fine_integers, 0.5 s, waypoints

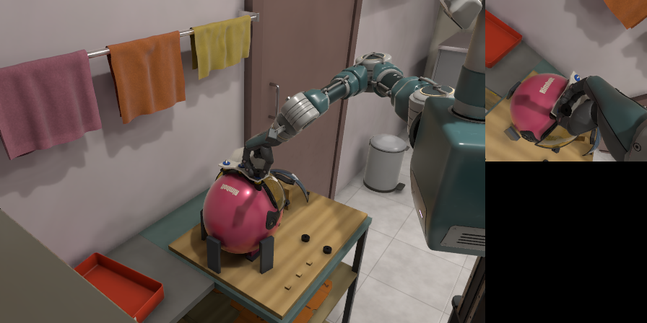R 441 -267 1081, -1 0 -100, 92 -39 -1, 17, tips 18 33 123, 24 63 124, 5 65 124, -10 40 63, -21 39 57. Base. Camera 308 642 1639, 17 -85 -50, -98 -19 0
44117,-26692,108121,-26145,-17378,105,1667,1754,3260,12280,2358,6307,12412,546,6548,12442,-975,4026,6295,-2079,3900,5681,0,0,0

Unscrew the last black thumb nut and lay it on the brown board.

44076,-26964,108218,-16145,-26929,-61,287,1534,4532,11917,2309,5830,12328,576,5760,12175,-963,4012,5793,-2063,4008,5237,-5,-13,-1
